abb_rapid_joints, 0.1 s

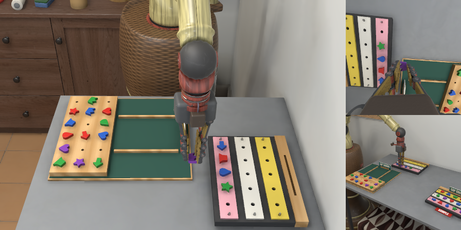R joints 16 30 26 72 0 52 -2, 678 -184 97, -2 0 -100, -23 -97 0, 20. Torso joints 268. Base. Camera 1393 -511 871, -72 28 -64, 35 94 1
MoveAbsJ [15.9,30.1,26.2,71.9,-0.3,52.4,-2.5], vmax, fine, tool0;
g_MoveTo 19.8;
Set_torso [267.8];
Set_base [0.0,0.0,0.0];

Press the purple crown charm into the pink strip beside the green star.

MoveAbsJ [13.2,37.6,22.5,63.4,-0.2,56.8,3.1], vmax, fine, tool0;
g_MoveTo 14.0;
